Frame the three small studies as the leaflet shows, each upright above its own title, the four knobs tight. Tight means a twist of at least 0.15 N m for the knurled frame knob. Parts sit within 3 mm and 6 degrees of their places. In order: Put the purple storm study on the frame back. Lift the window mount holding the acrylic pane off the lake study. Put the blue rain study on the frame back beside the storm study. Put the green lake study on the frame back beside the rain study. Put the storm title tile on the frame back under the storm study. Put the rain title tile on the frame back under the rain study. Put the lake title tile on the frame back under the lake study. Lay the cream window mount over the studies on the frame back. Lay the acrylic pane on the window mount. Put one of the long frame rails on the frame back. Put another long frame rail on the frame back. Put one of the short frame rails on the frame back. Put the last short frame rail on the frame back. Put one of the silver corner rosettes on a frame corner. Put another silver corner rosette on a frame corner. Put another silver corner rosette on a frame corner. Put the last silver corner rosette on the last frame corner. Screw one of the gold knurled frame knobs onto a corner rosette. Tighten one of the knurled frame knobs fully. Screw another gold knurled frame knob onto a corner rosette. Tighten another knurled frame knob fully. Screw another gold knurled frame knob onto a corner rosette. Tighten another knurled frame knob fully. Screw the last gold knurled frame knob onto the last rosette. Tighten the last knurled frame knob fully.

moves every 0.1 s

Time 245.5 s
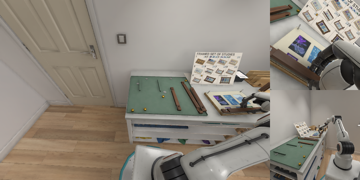C544 R697636343501600503495497600019t520547676i533588677m508588677r486561579l469560572e605565279

hold
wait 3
R498498500
Rt504535486i497480493
hold
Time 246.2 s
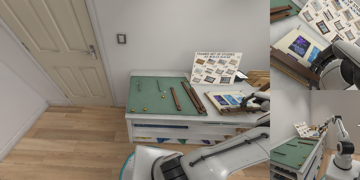C544 R697636344501600503495497600019t520547676i533588677m508588677r486561579l469560572e605564279

hold
R499501500
R499504500
R499506500
R499506500t503527491i498485495m500487495
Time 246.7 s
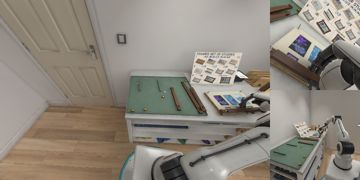C544 R697638344500600503495497600019t520547676i533588677m508588677r486561579l469560572e606565279

Rt501509497i499495498m500495498
Rt500499500i500501500m500501500
Rt500499500i500501500
Rt500499500i500502500m500502500
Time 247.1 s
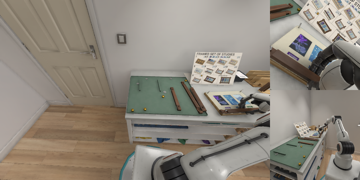C544 R697639344501600503495497600024t520544676i533590678m509590677r486561579l469560572e606565279

Rt500499500i500502500m500502500
Rt500495500i500505500m500505500r500499502l500499502
Rt501494500r500496504l500500504
Rr500497509l500498505
R499499499r500499506l501497508
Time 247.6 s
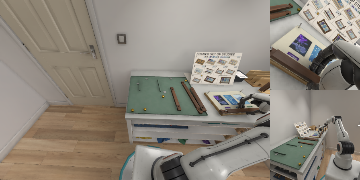C544 R697639344500600503495497600034t521539676i533594678m509594677r486558583l468559575e606565279

Rr500500504
Rr500500503l501498504
Rt500500501r500500503l501500502
Rr500500503l501500502
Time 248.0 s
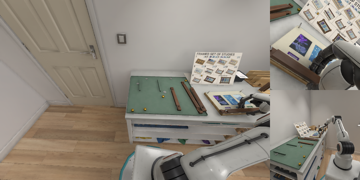C544 R697639344501600503495497600035t521538676i533595678m509595677r486557590l469556583e606565279

Rr500500503
Rr500500503
R499496500l500500501
R499492500
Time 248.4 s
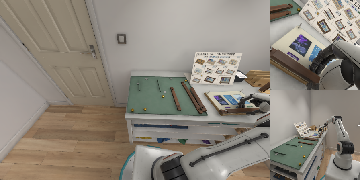C544 R697638344500600503495497600035t521538677i533595678m509595677r486557593l470556585e606565279

R499484500
R497477501500501500500t500502500i501499501m500498501
R490474505500506500500t501504499i501500500m500499500l501500499
R481476509500511500500t501510498i500497499m500497499r500500497l501500497
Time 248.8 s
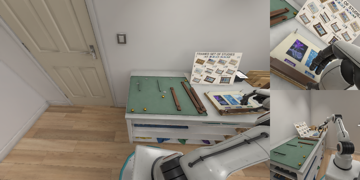C544 R694629345501600503501497600031t521541676i534594678m509593678r486557593l470556584e603562279

R470481515500516499500t500500499i500499500m500499500r500500501l501500500
R462488520499521499500t500497501r500500501l500500501
R457494523499524500500m500501501
R457497523500525500500
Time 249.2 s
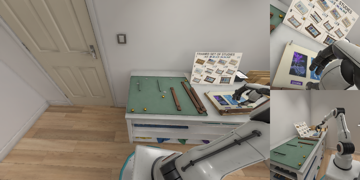C544 R679625354501600502533498594032t521540677i534593678m509593678r486557594l470556585e583546278

R458498522500524499500
R462498520499521499500
R466498518499518499500
R469499517499517500500
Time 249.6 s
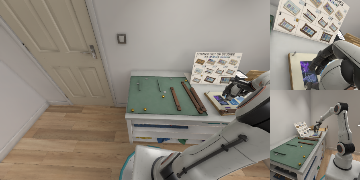C544 R663625362501600501560498580032t522540677i534593678m509593678r486557594l470556585e566538276

R470499516500517500500
R470499516500517500500
R471498516499516500500
R471498517499516500500
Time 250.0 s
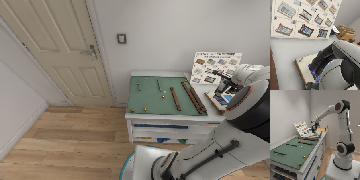C544 R651625369501600501579499562032t522540677i534593678m509593678r486557594l470556585e557535275

R469499517499517500500
R468499517499518500500
R467500518499519500500
R463501520500521501500
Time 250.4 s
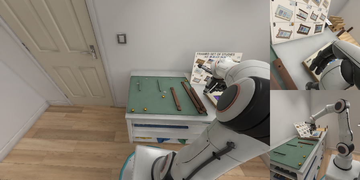C544 R637625377501600501593499537032t522540677i534593678m509593678r486557594l470556585e553535276

R457502523500525501500
R458504523499525501500
R466507519499520501500
R478510512499513501500
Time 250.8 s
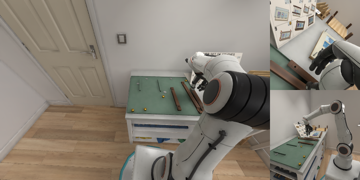C544 R622627386501600501600499506032t522540677i534593678m509593678r486557594l470556585e551537285

R489510505499507501500
R496507501
R499503499
hold
hold
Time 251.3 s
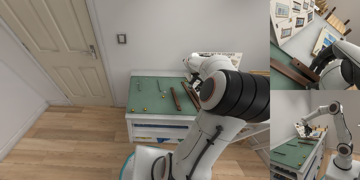C544 R620630387500600501600500502032t522540677i534593678m509593678r486557594l470556585e551538288

hold
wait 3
R501499499
hold
hold
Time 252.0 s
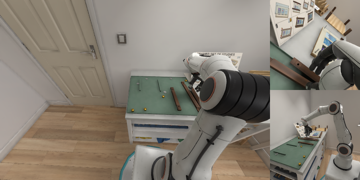C544 R620630387500600500600500502032t522540677i534593678m509593678r486557594l470556585e551538288

hold
R501503499500500506500
R502507499499500513500
R505511499499500521500
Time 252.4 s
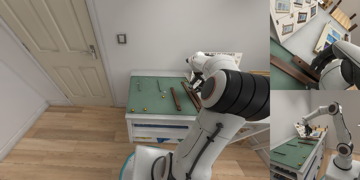C544 R620631387491600500600509502032t522540677i534593678m509593678r486557594l470556585e553539290

R506513499500500526500
R505515499500500522500
R503514500500500515500
R499512499501500508500
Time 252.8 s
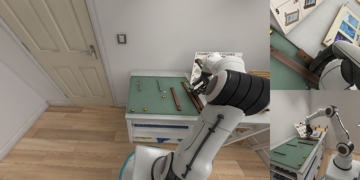C544 R620638387460592499592540502032t522540677i534593678m509592678r486557594l470556585e562544296

R497509499
R494505498
R491501499
R489501499
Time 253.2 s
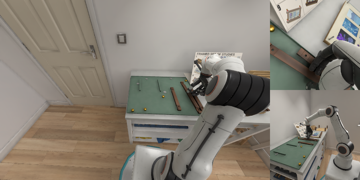C544 R617639387459591500591541502031t522540677i534593678m509592677r486557594l470556585e562543296

R488500499
R491497499m501503501
R493493499499500499500
R497488499500500495500
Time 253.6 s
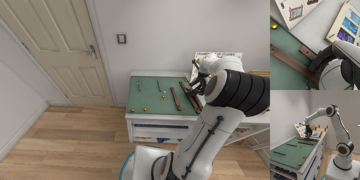C544 R614638387461592499592539502033t522539677i534593678m509594678r486557594l470556585e560542294

R498484499501500490500m500499500
R496485499500500481500
R493489499500500475500
R492492500501500477500
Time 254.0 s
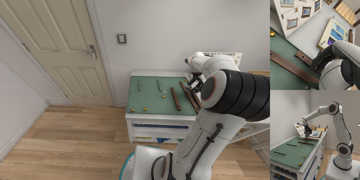C544 R614633386488599500599512502032t522540677i534593678m509593678r486557594l470556585e553539289

R495494500501500483500
R498497500500500491500
R499499500
hold
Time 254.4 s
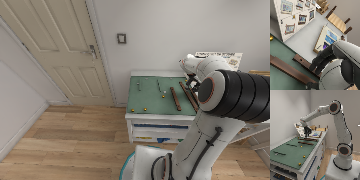C544 R614632387500600501600500501032t522540677i534593678m509593678r486557594l470556585e550538288

hold
R502502499499500506500
R505504499499500514500
R508507499500500522500
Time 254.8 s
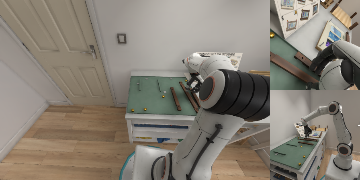C544 R614633387486599499599514502032t522539677i534593678m509593678r486557594l470556585e552538289

R509509499500500526500
R507511500500499522500
R504511500500499514500
R499510499501500506500
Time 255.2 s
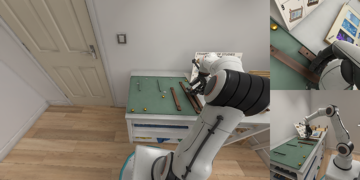C544 R615638387460592498592540503032t522540677i534593678m509593678r486557594l470556585e560543295

R496507499501500502500
R495501498
R495495499500500499500
R496489499500501496500
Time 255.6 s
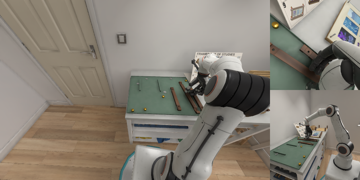C544 R613639387460592499591540503032t522540677i534593678m509593678r486557594l470556585e560542295

R498484499501500491500
R496484499501500481500
R494488499500500474500
R492491500500500476500
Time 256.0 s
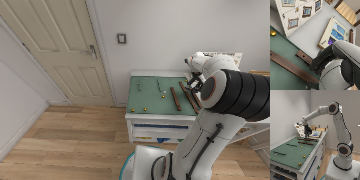C544 R613633387488599500599512502032t522540677i534593678m509593678r486557594l470556585e553539289

R495495500501499482500
R498498500500499491500
R499499500500500497500
hold
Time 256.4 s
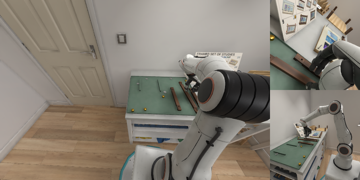C544 R613632387500600500600500503032t522540677i534593678m509593678r486557594l470556585e549537288

hold
R500504499t500498500i500502500m500502500
R501510499t500497500i500503500m500503500
R502517499
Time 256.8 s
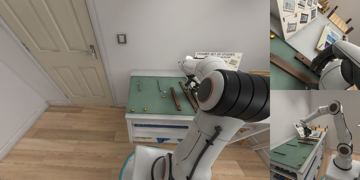C544 R613635387500600500600500503036t521537677i534596678m509595678r486557594l470556585e550538288

R502520499
R502520499500500500500
R501517499
R500510499
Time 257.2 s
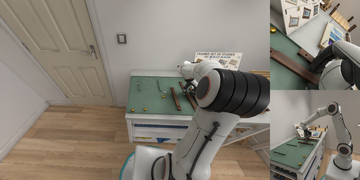C544 R614643387500600500600500502038t521537677i534596678m509596678r486557594l470556585e551539291

R500506499
R500502499500500500500
hold
Rm499502500
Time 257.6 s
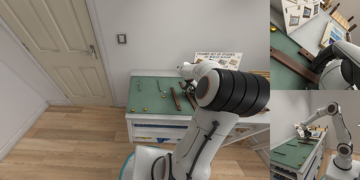C544 R614644387500600500600500502037t521537677i534596678m509595678r486557594l470556585e551539292

Rt500505500i500497500m499498500
Rt500511500i500491500m500491500
Rt500512500i500487500m500488500
Rt500506498i499497499m500498499
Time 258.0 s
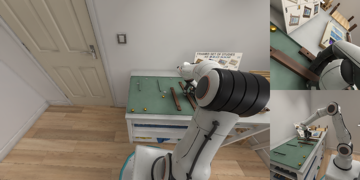C544 R614644387500600500600500502022t521544678i534588679m509588679r486557594l470556585e551539292

Rt501517494i498494497m500495496r500500497l500500497
Rt503531488i497488495m499489494r500500496l501500496
Rt504536486i497482494m499483493r500500496
R500496500t504535486i498481494m499482493r500500496l501501496
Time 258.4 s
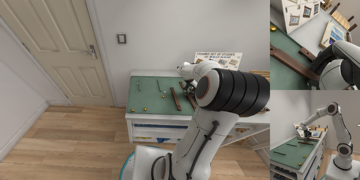C544 R614645387500600500600500502019t521548676i533589678m509589677r486557590l470556581e551539292

R500491500t504536485i498480493m499482492r500500496
R500482499r500501496l501501497
R500474499r500501496l500501497
R500466499
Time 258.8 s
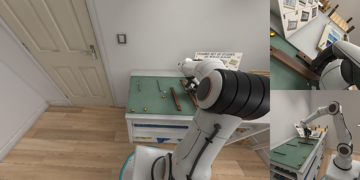C544 R614636387500600500600500502019t521548676i534589678m508589677r487558584l470558576e550538290

R500463499r499501496l500501497
R500470499
R500479500r499501497l500501497
R500490500
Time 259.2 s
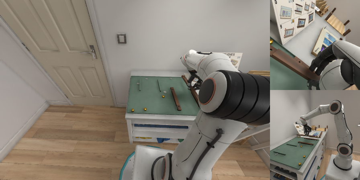C544 R614625387500600500600500502019t521548676i534589678m508589677r486558581l469559573e549537287

Rr500502498
hold
hold
B500499500
B502491500
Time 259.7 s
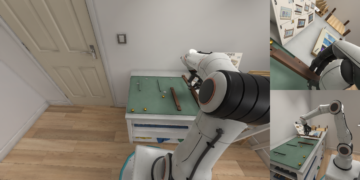C544 R614625387500600500600500502019t521548676i534589678m508589677r486560580l469559572e549537287

B505476500
B508463500
B509460501
B508467501
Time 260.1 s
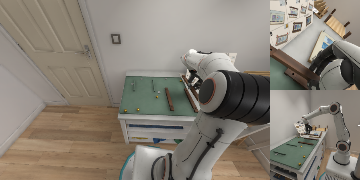C544 R614625387500600500600500502019t521548676i534589678m508589677r486560580l469559572e547537286

B504481500
hold
R497498498
hold
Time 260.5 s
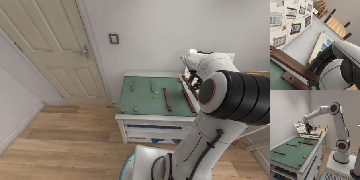C544 R614625387500600500600500502019t521548676i534589678m508589677r486560580l469559572e550537286

hold
hold
hold
R501499499500499500500
R506499499500495500500
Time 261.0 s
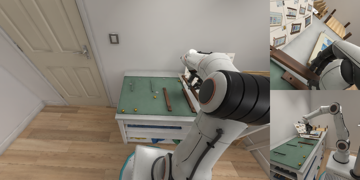C544 R614625387500600500600500503019t521548676i534589678m508589677r486560580l469559572e549537286

R514498499500490500500
R526498500500482500500
R535498501501474500500
R537499500501472500500
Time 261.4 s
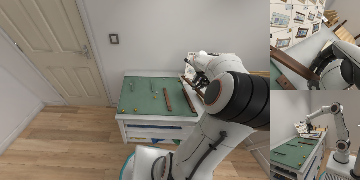C544 R624625388500600499596501529019t521548676i534589678m508589677r486560580l469559572e552536284

R536498499501473500500
R534498500502475500500
R533498500502478499500
R530498500502479499500
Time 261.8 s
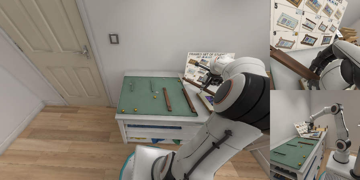C544 R639625388500600498578501562019t521548676i534589678m508589677r486560580l469559572e558537283

R528499500502480500500
R528498500502481500500
R529499499502480500500
R528499500502480500500
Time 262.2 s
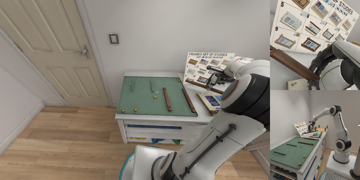C544 R651625388501600499555500583019t521548676i534589678m508589677r486560579l469559572e567541286

R528499500502480500500
R530499501502477500500
R534500500502475500500t504535486r499501500
R535501501502475501500
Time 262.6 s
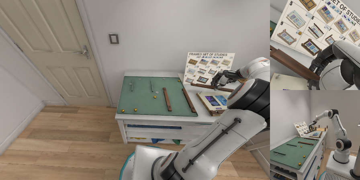C544 R664625389502600500524499597019t521548676i534589678m508589677r486560580l469559572e581549292

R532504501501477501500
R526507500501480501500
R516508499501487501500
R507506499501495500500
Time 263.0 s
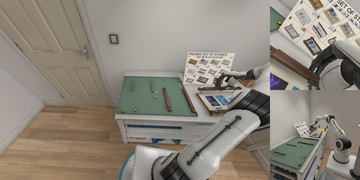C544 R675628389501600501495499600019t521548676i534588678m508589677r485561580l469559572e597565298

R501501500501499500500
R499499500
hold
hold
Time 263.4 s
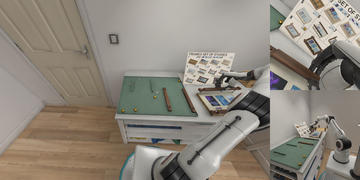C544 R676629390501600502494498600019t521548676i534588678m508589677r485561580l469559572e598566298

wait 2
R498498499
hold
R498497500
hold
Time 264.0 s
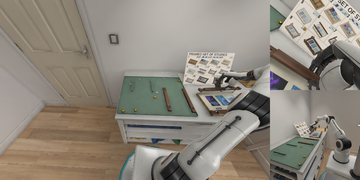C544 R676629390501600502494498600019t521548676i534588678m508589677r485561580l469559572e597566298

hold
R499499499
R499501499
R500504498
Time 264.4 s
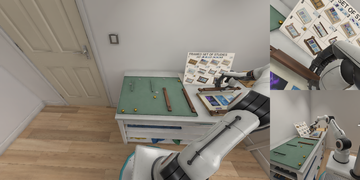C544 R676629390501600502494498600019t521548676i534588678m508589677r485561580l469559572e597566298

R500506498501500500500
R499507499
R498504501
R497501502
